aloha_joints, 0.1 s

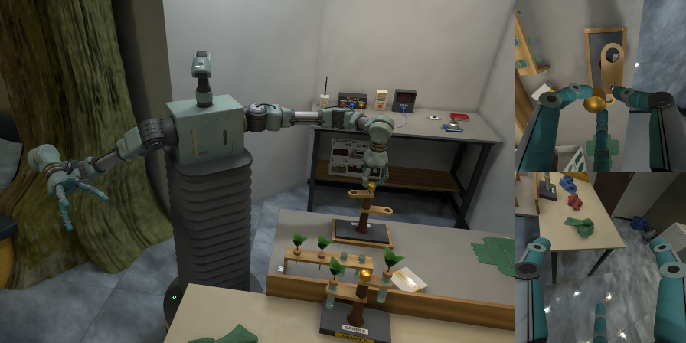R joints -38 46 82 122 -101 94 -141, 288 -505 354, 83 33 -45, 34 -94 -6, 142, tips 0 -82 147, 71 41 147, -71 41 147. L joints 82 73 -67 87 -143 133 136, 442 530 283, -1 0 -100, -99 12 1, 34, tips 0 28 144, 22 -8 145, -22 -9 146. Torso joints 453. Base. Camera 1378 -423 1058, -78 38 -50, 43 90 2
[1.428, 1.279, -1.171, 1.513, -2.487, 2.323, 2.380, 0.24, 0.000, 0.028, 0.144, 0.022, -0.008, 0.145, -0.022, -0.009, 0.146, -0.668, 0.802, 1.439, 2.137, -1.757, 1.640, -2.460, 1.00, 0.000, -0.082, 0.147, 0.071, 0.041, 0.147, -0.071, 0.041, 0.147, 0.453, 0.000, 0.000, 0.000]

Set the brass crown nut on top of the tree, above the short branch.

[1.359, 1.349, -1.136, 1.545, -2.445, 2.271, 2.462, 0.13, 0.000, 0.028, 0.144, 0.010, -0.006, 0.141, -0.011, -0.007, 0.141, -0.668, 0.803, 1.438, 2.136, -1.757, 1.640, -2.459, 1.00, 0.000, -0.082, 0.147, 0.071, 0.041, 0.147, -0.071, 0.041, 0.147, 0.453, 0.000, 0.000, 0.000]
